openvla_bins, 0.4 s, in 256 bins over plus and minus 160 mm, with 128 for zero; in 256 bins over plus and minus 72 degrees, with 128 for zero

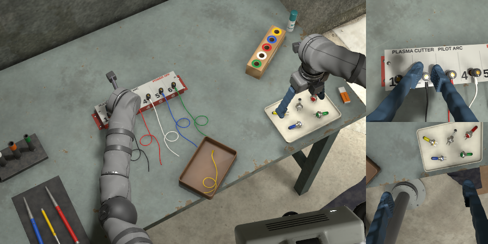R 344 -55 1614, 0 48 88, 89 -40 21, 124. L -202 -55 1816, -14 -2 99, 96 -23 13, 15. Camera 1624, 0 -48 -88

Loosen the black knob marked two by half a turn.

128 128 128 128 128 128 255 127 129 127 128 107 89 0
